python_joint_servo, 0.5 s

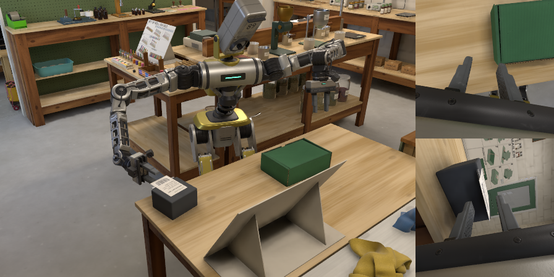R joints 73 78 -114 77 50 50 -57, 525 -424 75, 85 53 0, 0 0 100, 36. L joints 142 67 -123 119 103 -84 48, 403 291 215, 26 0 -97, 0 -100 0, 40. Torso joints 375. Base. Camera 1725 -525 842, -86 22 -46, 25 97 -1
right.servo_j([1.282, 1.353, -1.986, 1.352, 0.874, 0.877, -0.989])
right.gripper.move(0.036)
left.servo_j([2.472, 1.163, -2.153, 2.073, 1.789, -1.471, 0.829])
left.gripper.move(0.040)
torso.move(0.375)
base.move(0.000, 0.000, 0.000)

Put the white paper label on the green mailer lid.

right.servo_j([1.282, 1.318, -1.970, 1.336, 0.886, 0.849, -0.990])
right.gripper.move(0.000)
